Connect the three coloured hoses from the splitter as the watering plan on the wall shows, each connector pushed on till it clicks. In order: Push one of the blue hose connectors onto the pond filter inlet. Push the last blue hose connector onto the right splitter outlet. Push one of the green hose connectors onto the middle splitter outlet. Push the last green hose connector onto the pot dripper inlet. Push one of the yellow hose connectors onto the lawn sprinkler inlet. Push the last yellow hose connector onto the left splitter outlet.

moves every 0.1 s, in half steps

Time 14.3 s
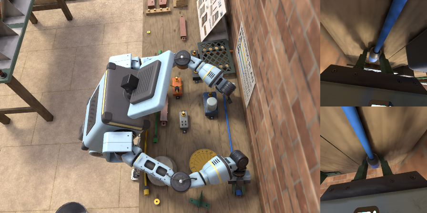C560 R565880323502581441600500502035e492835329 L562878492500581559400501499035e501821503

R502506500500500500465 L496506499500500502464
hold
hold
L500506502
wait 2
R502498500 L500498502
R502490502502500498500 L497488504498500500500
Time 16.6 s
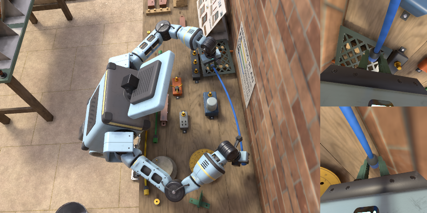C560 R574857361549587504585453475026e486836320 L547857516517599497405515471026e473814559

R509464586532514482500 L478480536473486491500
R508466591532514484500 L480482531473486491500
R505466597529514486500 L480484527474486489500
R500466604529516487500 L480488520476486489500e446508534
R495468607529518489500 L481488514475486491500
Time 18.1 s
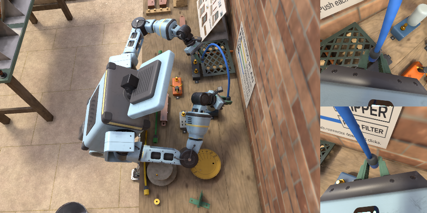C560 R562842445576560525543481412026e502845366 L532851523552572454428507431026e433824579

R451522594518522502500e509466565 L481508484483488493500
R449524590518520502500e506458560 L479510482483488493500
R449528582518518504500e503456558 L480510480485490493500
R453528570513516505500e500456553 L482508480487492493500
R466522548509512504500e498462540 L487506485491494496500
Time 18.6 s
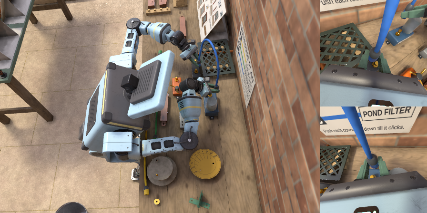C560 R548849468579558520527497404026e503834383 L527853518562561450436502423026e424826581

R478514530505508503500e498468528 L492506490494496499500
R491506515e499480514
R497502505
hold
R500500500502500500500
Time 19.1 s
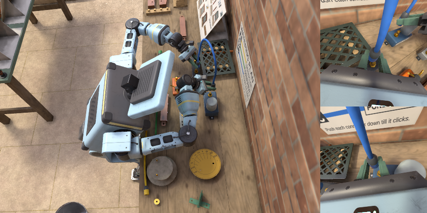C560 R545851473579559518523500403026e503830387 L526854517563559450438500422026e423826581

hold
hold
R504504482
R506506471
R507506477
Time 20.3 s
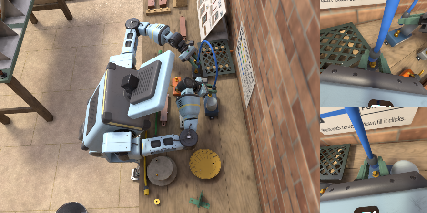C560 R546852469579559519523500403026e503831382 L526854517563559450438500422026e423826581

R489504502 L494504499500498500500
R484508501 L492506498
R481512502 L490510498
R481516502 L490514498
R485522503 L492518498
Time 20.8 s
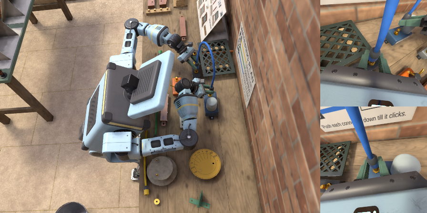C560 R542855469579559519523500403026e503833383 L524856516564559450438500421026e421827581

R491524502 L496522499
R496524501 L500524500
R498522500 L500522500
R500520500 L500520500
R500516500 L498520500
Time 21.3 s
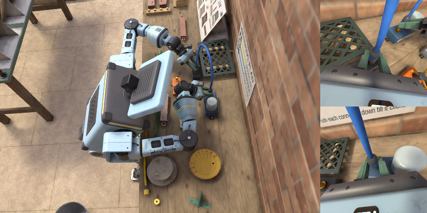C560 R541861469579558519523500403026e503836383 L523861516564558450438500421026e420827581

R500510500 L500520500
R498508500
hold
hold
hold
R500508500 L502506502
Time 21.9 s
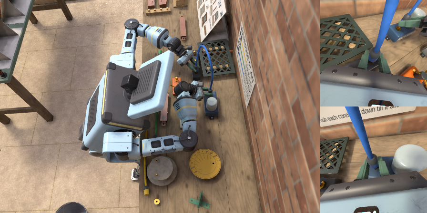C560 R541861469579558519523501403026e503837383 L523863516563559450438500421026e421827581

R500512500 L502510502
R500518500 L500516502500500500500
R500524500 L500522502
R500526500e500502500 L500526502
R500532500e500496500 L500530502
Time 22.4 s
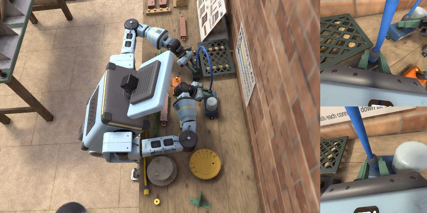C560 R541864469580557519523501403026e503837382 L523865516565557450438501421026e420827581

R500536500e500496500 L500532502
R500530500e500496498 L500530502
R500528500
hold
R500524500
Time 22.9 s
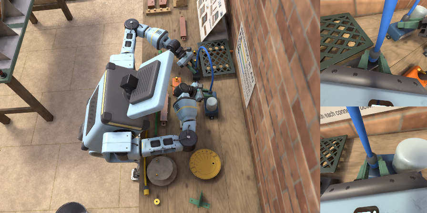C560 R541865469580556519523501403026e503835382 L523866516565556450438501421026e420827581

L500524502
hold
hold
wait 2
R500514500 L500516502
R500506500 L500508502
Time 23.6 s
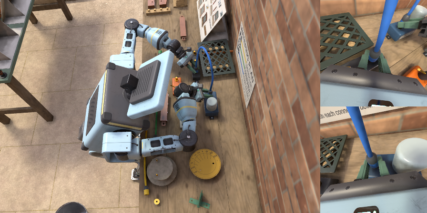C560 R541865469580557519523500403026e503835382 L523866516565557450438501421026e420827581

R500498500 L500498502
R500490500 L500490502
R500488500
hold
hold
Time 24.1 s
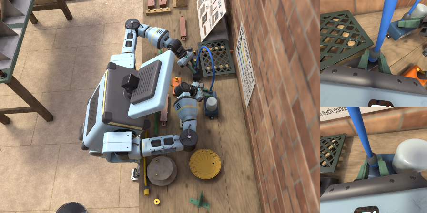C560 R541865469578560518523500403026e503835382 L523866516563559450438499422026e421827581

hold
hold
R500496500500500498500 L500498502
R500502500500500498515 L500504500500500500514
R500502500500500500514
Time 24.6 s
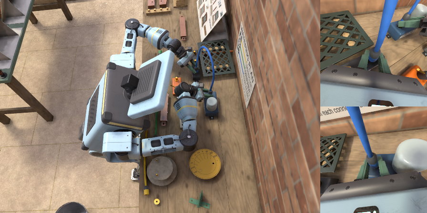C560 R541865469578559518523500403026e503835383 L523866516563559450438500422026e421827581

R498500500 L500502502
R492496498 L495494505
R484490497500500500503 L486486509500500500503
R471480492 L476478518
R458472485498500502504 L473472523502502500500
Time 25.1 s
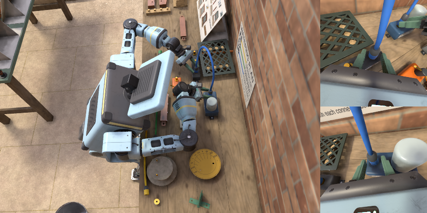C560 R538863468578560519523500403043e503834382 L520864518563559450438499421043e417827581

R448472473495496507500e503466484 L475468524507504504500
R444478462489494512500e506446473 L479470524513508507500e485502501
R449486447482492517500e503452464 L488474520518512510500e506504499
R457492438477488522500e501468453 L494480517522514513504
R476496436477486524500 L500484518524514513500
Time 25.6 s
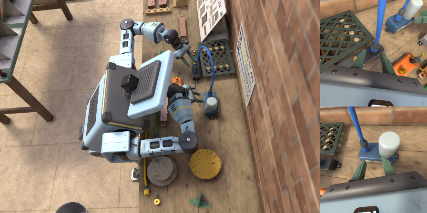C560 R524857457569570516530492405044e504823374 L515856524554570454432505427043e415826581

R491498435475484524500 L504488521524516513500
R503496435475482524500 L505488524524516513497
R512494439475482524500 L507486524522514511500
R520494439475482524500 L509486526522514511500
R520490439475482522500 L513484529522514511500
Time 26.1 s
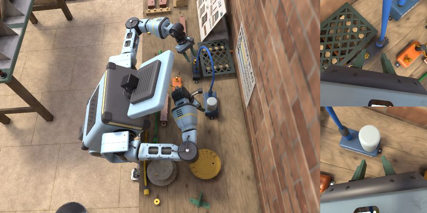C560 R525856440551586507549479415044e503819360 L517852531540584464421511439044e426824580

R518490438476480520500 L516482530522512511500
R514490440478480520500 L518480530520512510500
R507490444480482518500 L519480528518512510500
R502490451480484516500e492472478 L518480524516510509500
R499494463485488511500e489468484 L515484517511506506500
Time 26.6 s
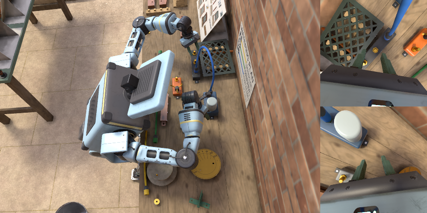C560 R528853424535594497567473431044e501815351 L521847538527593476414513451044e438822578

R497496475490494508500e493478486 L510490512507504504500
Re496486497 L505496507
hold
R500500500
hold
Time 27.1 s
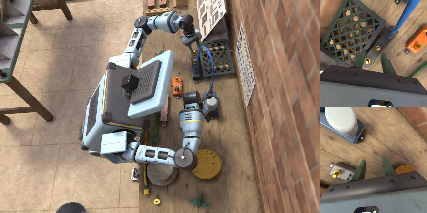C560 R528852421531595493570472434044e500811349 L522846540525594478413513453044e441821577

B499500500
B494503500
L500500500 B486507500
B475512500
B465517500
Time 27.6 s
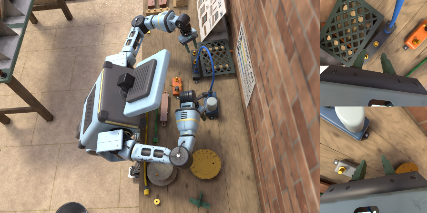C560 R520853424531595493570473434044e494811352 L515846543525594478413513453044e435821580

B456522500
B450525500
B446527500
R500498502500498500500 B443528500
B441528500
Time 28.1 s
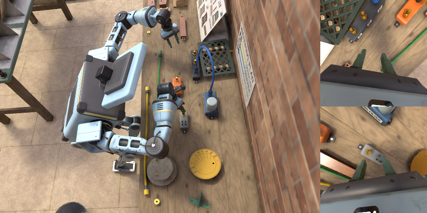C560 R491852438531595494570472434044e466811365 L485846557525594478413513453044e407821593

B442528500
R498500500 B445527500
B450525500
B456521500
L502500498 B464517500
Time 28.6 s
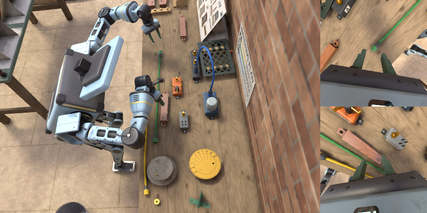C560 R462852451532595494570472434044e437811378 L457846570526594478413513453044e378821606

B473513500
B484508500
B494503500
hold
hold
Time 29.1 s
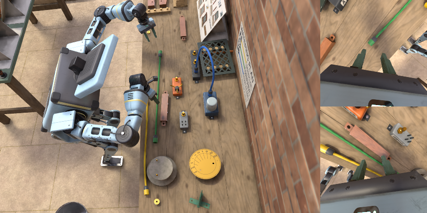C560 R457852453531595494570472434044e429811382 L452846572526594478413513453044e370821610

hold
hold
hold
hold
R502504492497498504500 L502504500504502501500
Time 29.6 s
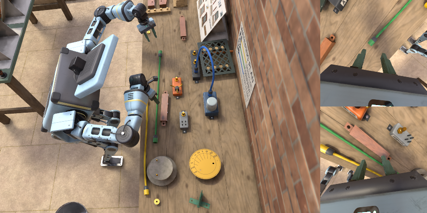C560 R457852453531595494570472434044e429811382 L451846573526594479413513453044e370821610

R501506484493494507500 L504508501509504504500
R500510469488490510500 L509516498517508506500
R501514455485486513500e492490480 L511522496523512509500
R499518443480482518500e488480477 L511526496529516510500
R496518438478480520500e486472479 L511528494533516511500
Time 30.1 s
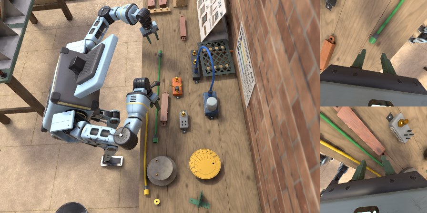C560 R457856442520596483581474448044e427809378 L454851572517598496407515465044e377820607

R495520434477480522500e486476479 L511528494535516511500
R495516432478480520500e486474481 L512526492534516513500
R495518432476480520500e487474485 L510526492532516513500
R495516434476480520500e488478487 L509526494533516511500
R495516434477480522500e488478489 L509526494533516511500
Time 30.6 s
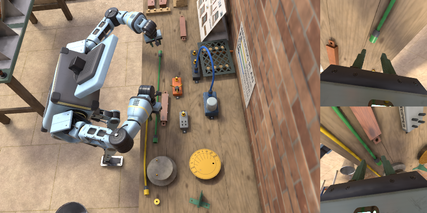C560 R456861424508593465594481470044e423803373 L457858570507597525402512484044e390819601

R495516432477480522500e490484490 L512526492535516511500
R497516432476480520500e490484490 L512526492535516511500e542486466
R497514434476480520500e493486495 L512524492532516513500e538472463
R496512438478482518500e495496493 L511520494531514510500e536470464
R499512445482484517500e496504489 L509518494527512509500e531476467
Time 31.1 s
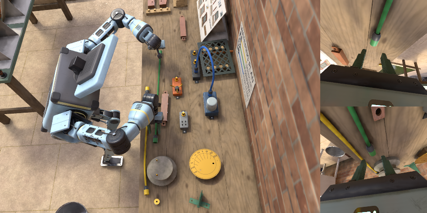C560 R455865406499584446599495491044e421799370 L460865568503585553400503500044e401814592

R500510459485488513500 L507512495519510508500e524484474
R499504475490492508500 L505508497511506504500e514484482
R498502489 Le505494493
hold
L500500500500500500500
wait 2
